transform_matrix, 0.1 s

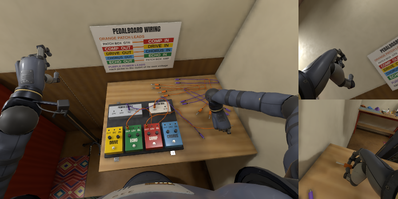R 365 -459 55, -2 -45 -89, -100 4 -1, 2, tips 18 34 106, 19 57 108, 7 45 63, -10 43 57, -22 42 51. L 521 285 437, 86 0 -51, -51 0 -86, 33, tips 16 -14 110, 15 -80 110, 6 -43 74, -10 -40 66, -21 -39 60. Base. Head -6 55. Camera 121 -8 746, 57 -6 -82, -11 -99 0
right matrix: -0.041 -0.999 -0.015 0.365 -0.892 0.043 -0.450 -0.459 0.451 -0.005 -0.893 0.055; gripper: 0.002; thumb: 0.018 0.034 0.106; index: 0.019 0.057 0.108; middle: 0.007 0.045 0.063; ring: -0.010 0.043 0.057; little: -0.022 0.042 0.051
left matrix: -0.001 -0.506 0.863 0.521 -1.000 -0.001 -0.002 0.285 0.002 -0.863 -0.506 0.437; gripper: 0.033; thumb: 0.016 -0.014 0.110; index: 0.015 -0.080 0.110; middle: 0.006 -0.043 0.074; ring: -0.010 -0.040 0.066; little: -0.021 -0.039 0.060
base: 0.000 0.000 0.000
head: -0.108 0.964

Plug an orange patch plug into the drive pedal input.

right matrix: -0.038 -0.999 -0.017 0.365 -0.888 0.042 -0.458 -0.460 0.458 -0.003 -0.889 0.055; gripper: 0.000; thumb: 0.019 0.044 0.101; index: 0.020 0.046 0.102; middle: 0.007 0.045 0.062; ring: -0.011 0.043 0.056; little: -0.021 0.041 0.052
left matrix: -0.001 -0.506 0.863 0.522 -1.000 -0.001 -0.002 0.285 0.002 -0.863 -0.506 0.437; index: 0.015 -0.081 0.110; ring: -0.010 -0.040 0.065
head: -0.109 0.964
